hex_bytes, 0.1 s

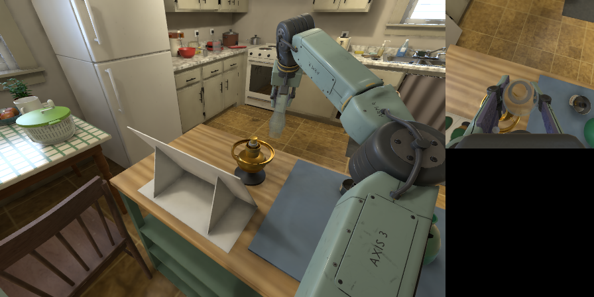R 211 257 656, 14 88 46, 95 0 -30, 39. Base. Head 29 35. Camera 1364, 0 58 81, 100 0 0

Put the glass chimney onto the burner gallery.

7BC75175486E804737C12800800800800800
